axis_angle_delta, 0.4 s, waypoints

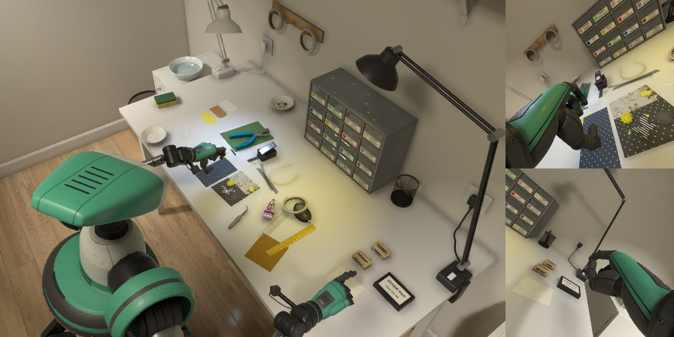R 546 -350 152, 67 -1 -75, 75 1 67, 0, tips 32 78 94, 29 110 122, 5 40 64, -10 37 59, -22 37 54. L 553 350 79, 40 -2 -91, -91 -14 -40, 26, tips 16 -18 107, 16 -75 108, 6 -44 74, -10 -40 66, -21 -38 60. Camera -10 -714 1280, 39 58 -72, 83 -56 0

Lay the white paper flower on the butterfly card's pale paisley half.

right position: 0.0 0.0 0.0; rotation: -0.65 0.58 -0.49 0.1; thumb: 0.0 0.0 0.0; index: 0.0 0.0 0.0; middle: 0.0 0.0 0.0; ring: 0.0 -0.1 0.1; little: 0.0 0.0 0.0
left position: 0.2 17.0 0.3; rotation: 0.47 -0.43 0.77 14.8; thumb: 0.0 0.0 0.0; index: 0.0 0.0 0.0; middle: 0.0 0.0 0.1; ring: -0.1 0.0 0.0; little: 0.0 -0.1 0.0
